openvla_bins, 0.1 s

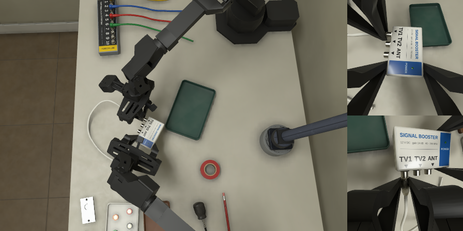R -102 5 898, 1 54 84, -43 76 -49, 11. L -88 83 875, 22 -31 92, 90 44 -7, 54. Camera 955, 0 -25 -97

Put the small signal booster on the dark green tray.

129 128 128 128 128 128 4 129 128 128 128 128 128 171
